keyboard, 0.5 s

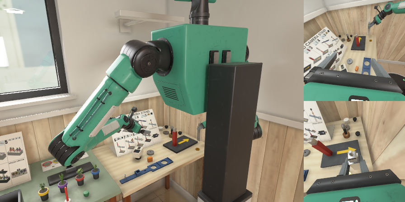R 373 607 1353, -46 67 59, 79 1 61, 28. L -70 462 1070, 53 46 71, 66 31 -69, 110. Base. Camera 766, -1 26 96, 100 3 0

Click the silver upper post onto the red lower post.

R> a64 r51 s2 i1 q21 x28
